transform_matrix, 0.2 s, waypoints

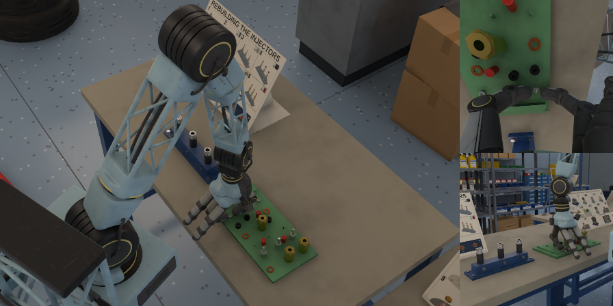R 442 -85 19, -3 1 -100, -90 44 3, 14, tips 0 -20 158, 30 125 157, 0 17 160, -30 125 157. Camera -392 -682 1434, 54 39 -74, 58 -81 0
matrix: -0.438 -0.898 -0.031 0.442 -0.899 0.438 0.008 -0.085 0.006 0.031 -0.999 0.019; gripper: 0.014; thumb: 0.000 -0.020 0.158; index: 0.030 0.125 0.157; middle: 0.000 0.017 0.160; ring: -0.030 0.125 0.157

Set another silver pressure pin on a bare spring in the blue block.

matrix: -0.438 -0.898 -0.031 0.442 -0.899 0.438 0.008 -0.086 0.006 0.031 -0.999 0.019; gripper: 0.007; thumb: 0.000 -0.015 0.157; middle: 0.000 0.013 0.160; ring: -0.030 0.124 0.157
